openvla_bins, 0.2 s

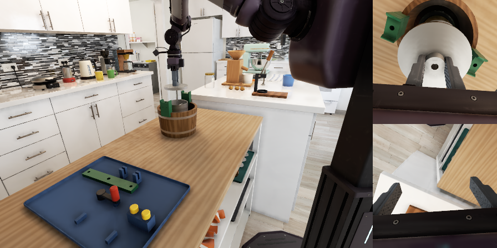R 477 -356 836, 3 92 38, -100 6 -4, 110. L -54 -204 958, 3 93 38, 15 -38 91, 29. Base. Camera 440, -3 -92 -38

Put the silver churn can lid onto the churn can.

128 128 128 128 128 128 255 130 127 131 128 128 128 0 128 128 128
